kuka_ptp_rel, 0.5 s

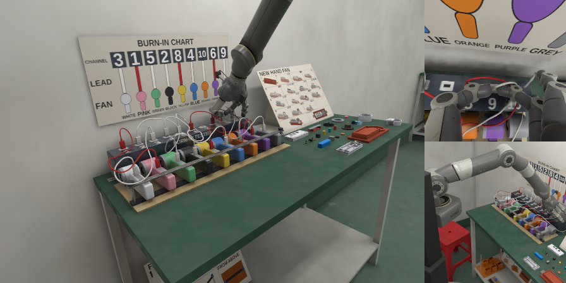R joints 40 68 8 70 -28 8 97, 744 -470 112, 50 -31 -81, -42 -90 8, 8, tips 0 -18 158, 30 94 177, 0 13 161, -30 95 176. Torso joints 904. Base. Camera 325 423 341, 45 -83 -33, -89 -45 -7

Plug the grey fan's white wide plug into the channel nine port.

PTP_REL {A1 -0.10, A2 -1.33, A3 -0.13, A4 1.20, A5 0.35, A6 0.05, A7 -0.10}
GRIP(0.0)
SET_thumb({thumb_x 0.0, thumb_y -3.9, thumb_z 2.1})
SET_middle({middle_x 0.0, middle_y 4.8, middle_z 3.2})
SET_ring({ring_x 0.0, ring_y -1.0, ring_z 1.0})
